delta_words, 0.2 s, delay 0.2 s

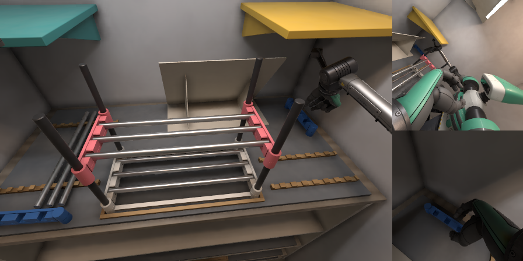R 432 398 551, -22 93 31, 95 13 28, 34, tips 15 22 124, 23 71 126, 6 71 125, -10 40 66, -21 40 59. L -249 53 163, 59 -3 -80, -80 -4 -59, 27, tips 15 -26 125, 24 -68 126, 6 -68 126, -10 -41 66, -21 -39 60. Base. Head -6 40. Camera 504, 0 69 72, 100 -1 0

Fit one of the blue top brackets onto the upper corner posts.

R right 12 down 21 away 8 tipnear 7 cw 9 tipright 9t500500500r500500500l500500500 L right 0 close 1t500500500m500499500r500500499l500500500 B500500500
